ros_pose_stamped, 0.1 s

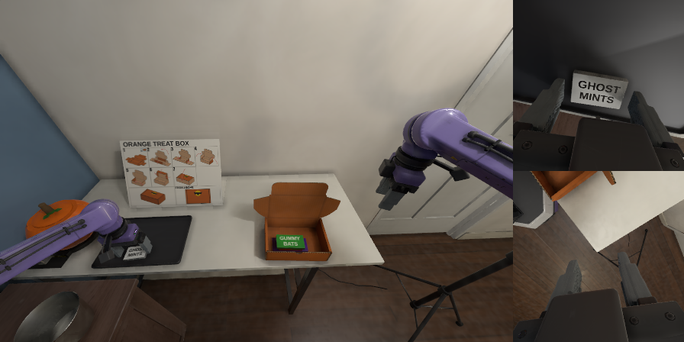R 450 -378 270, 0 0 -100, 91 -41 0, 50. L 449 418 30, -1 0 -100, 9 -100 0, 86. Base. Camera 136 -3 646, 76 -3 -64, -4 -100 0
right_pose: {position: {x: 0.4502, y: -0.3783, z: 0.2699}, orientation: {x: -0.838, y: -0.545, z: -0.002, w: 0.002}}
right_gripper: {position: 0.0497}
left_pose: {position: {x: 0.4492, y: 0.4178, z: 0.0300}, orientation: {x: 0.999, y: 0.046, z: -0.003, w: 0.001}}
left_gripper: {position: 0.0860}
base: {forward: 0.0000, left: 0.0000, turn_left: 0.000}

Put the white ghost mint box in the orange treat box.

right_pose: {position: {x: 0.4498, y: -0.3787, z: 0.2701}, orientation: {x: -0.838, y: -0.545, z: -0.002, w: 0.002}}
left_pose: {position: {x: 0.4489, y: 0.4177, z: 0.0196}, orientation: {x: 0.999, y: 0.046, z: 0.001, w: 0.000}}
